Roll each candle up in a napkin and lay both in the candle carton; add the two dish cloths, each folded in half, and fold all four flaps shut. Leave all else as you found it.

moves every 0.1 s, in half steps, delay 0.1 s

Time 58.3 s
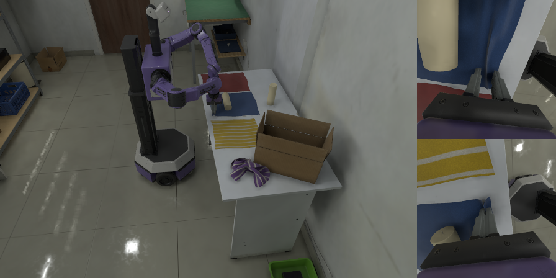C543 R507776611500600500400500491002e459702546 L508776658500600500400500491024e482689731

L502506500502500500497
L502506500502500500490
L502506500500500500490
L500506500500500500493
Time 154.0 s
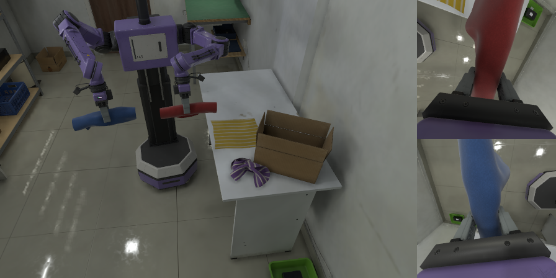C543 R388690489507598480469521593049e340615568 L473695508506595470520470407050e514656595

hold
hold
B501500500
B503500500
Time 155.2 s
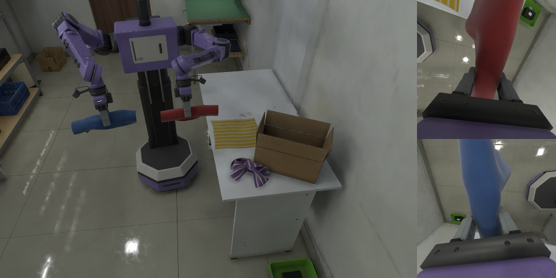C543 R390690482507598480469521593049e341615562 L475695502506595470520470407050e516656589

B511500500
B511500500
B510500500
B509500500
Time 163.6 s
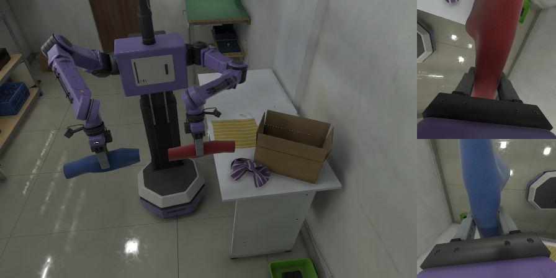C543 R404690423507598480469521593049e356615502 L490695442506595470520470407050e531656529

B501500500
B502500500
B503500500
B505500500
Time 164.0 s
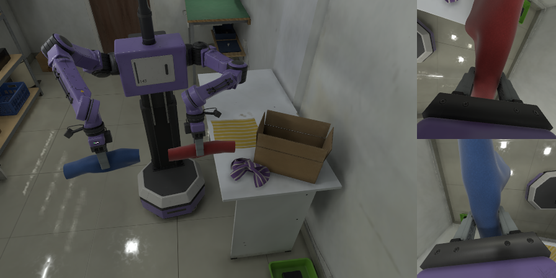C543 R405690422507598480469521593049e356615502 L490695442506595470520469407050e531656528

B506500500
B508500500
B509500500
B510500500
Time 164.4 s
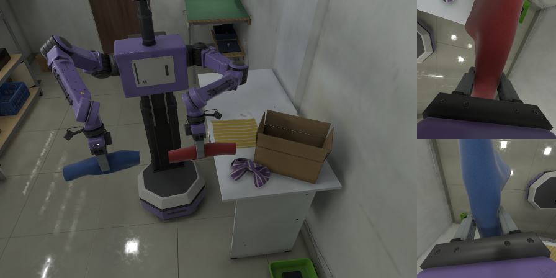C543 R405690420507598480469521593049e357615499 L491695439506595470520469407050e532656526

B511500500
B511500500
B511500500
B511500500
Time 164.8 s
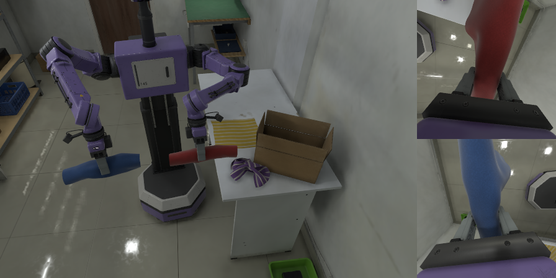C543 R406690415507598480469521593049e358615495 L492695435506595470520469407050e533656522

B511500500
B510500500
B508500500
B507500500
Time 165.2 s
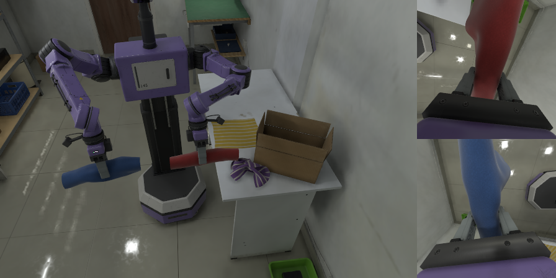C543 R407690411507598480469521593049e359615491 L493695431506595470520470407050e534656518

B506500500
B504500500
hold
B501500500
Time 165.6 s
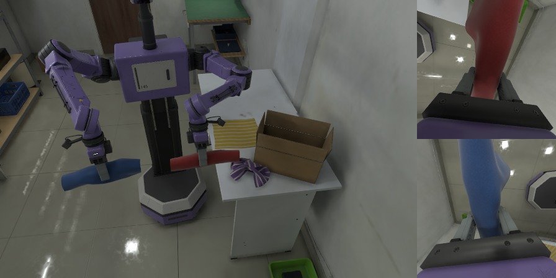C543 R408690409507598480469521593049e360615489 L493695429506595470520470407050e534656516

B502500500
B503500500
B505500500
B507500500
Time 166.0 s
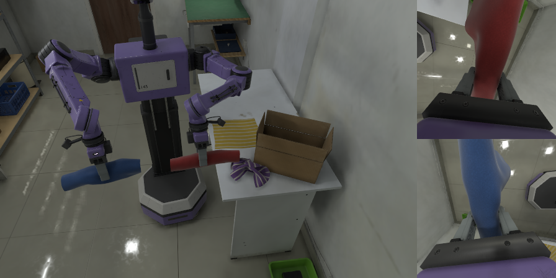C543 R408690409507598480469521593049e360615488 L493695428506595470520469407050e534656515

B508500500
B509500500
B510500500
B511500500
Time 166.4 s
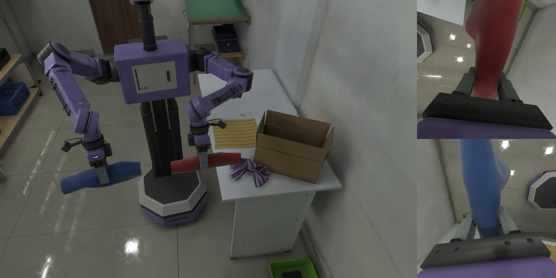C543 R409690406507598480469521593049e361615485 L494695425506595470520469407050e535656512

B511500500
B511500500
B511500500
B511500500
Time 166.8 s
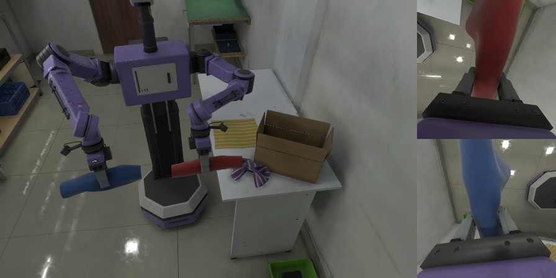C543 R410690401507598480469521593049e362615481 L495695421506595470520470407050e536656508

B510500500
B508500500
B507500500
B506500500
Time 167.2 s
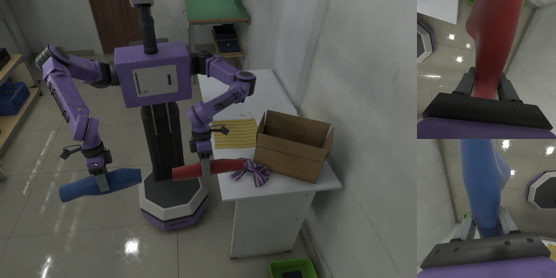C543 R411690398507598480469521593049e363615477 L496695417506595470520470407050e537656504

hold
B502500500
hold
hold
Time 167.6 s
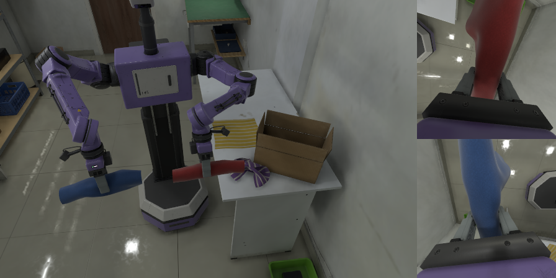C543 R411690396507598480469521593049e363615476 L497695416506595470520470407050e538656503

B501500500
B502500500
B504500500
B504500500
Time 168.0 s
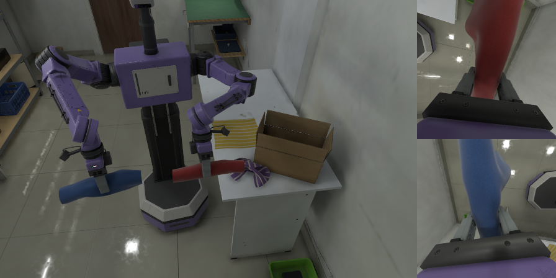C543 R411690396507598480469521593049e363615475 L497695415506595470520469407050e538656502

B505500500
B506500500
B507500500
B507500500
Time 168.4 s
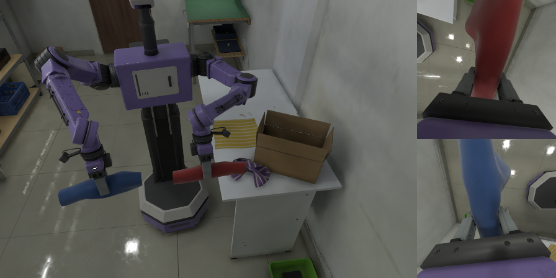C543 R412690394507598480469521593049e364615473 L497695413506595470520469407050e538656500

B508500500
B509500500
B510500500
B510500500
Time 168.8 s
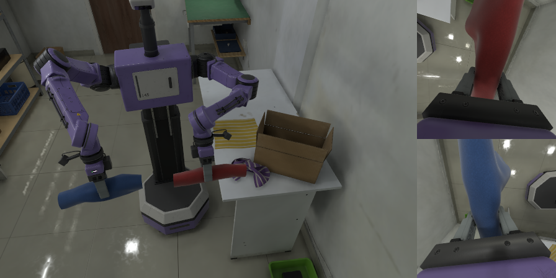C543 R413690391507598480469521593049e364615470 L498695410506595470520469407050e539656497

B511500500
B512500500
B513500500
B513500500
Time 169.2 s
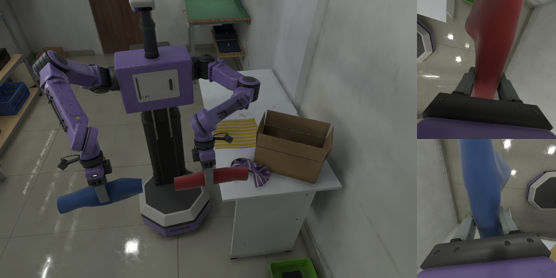C543 R414690386507598480469521593049e365615466 L499695406506595470520469407050e540656493

B514500500
B514500500
B515500500
B515500500
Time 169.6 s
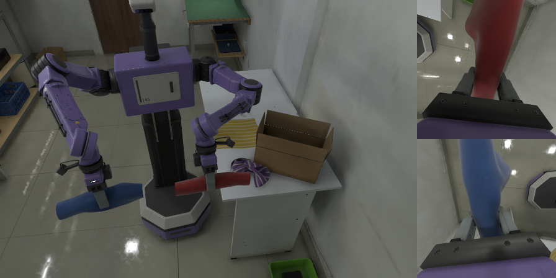C543 R415690381507598480469521593049e367615461 L500695400506595470520469407050e541656488

B516500500
B517500500
B517500500
B517500500
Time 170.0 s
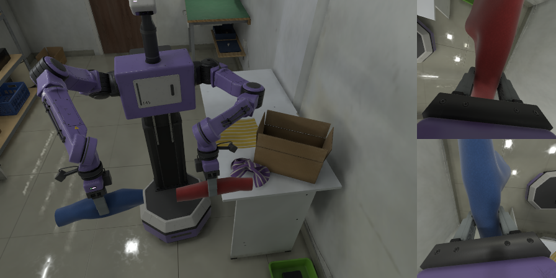C543 R417690375507598480469521593049e368615455 L502695394506595470520469407050e543656482

B517500500
B518500500
B519500500
B519500500
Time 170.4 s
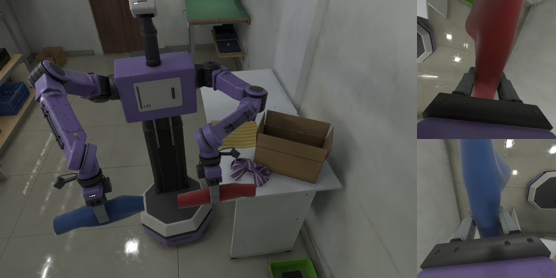C543 R418690368507598480469521593049e370615448 L504695388506595470520469407050e545656475

B519500500
B519500500
B519500500
B520500500
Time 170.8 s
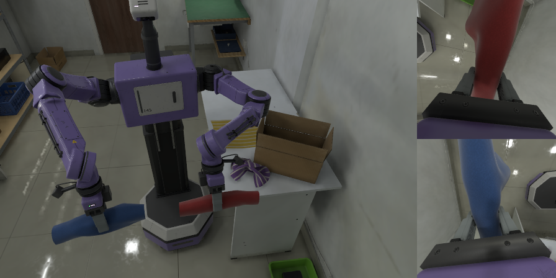C543 R420690361507598480469521593049e372615441 L506695380506595470520470407050e546656468

B520500500
B520500500
B519500500
B519500500
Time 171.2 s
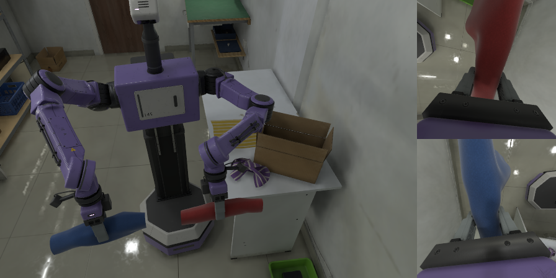C543 R422690353507598480469521593049e374615433 L508695372506595470520470407050e548656460

B519500500
B520500500
B520500500
B519500500
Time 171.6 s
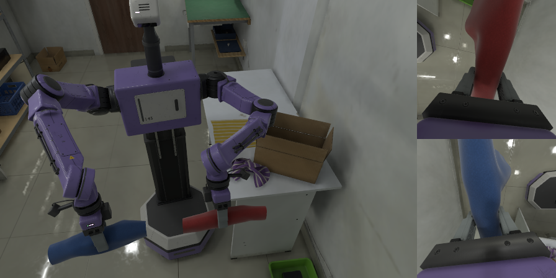C543 R424690346507598480469521593049e376615426 L509695365506595470520469407050e550656453

B519500500
B519500500
B519500500
B518500500
